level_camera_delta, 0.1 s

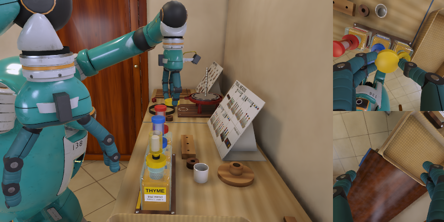R -145 206 293, 0 100 0, 79 0 61, 121, tips 0 -70 146, 12 69 147, -12 68 147. L 19 205 679, 0 100 0, 23 0 -97, 35, tips 0 25 144, 12 -27 146, -12 -27 146. Base. Camera 544, 0 34 94, 100 0 0

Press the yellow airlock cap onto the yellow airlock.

R500500500t500500500i500499500m500500500 L477478458500500500485t500475490i500523493m500525492 B500500500
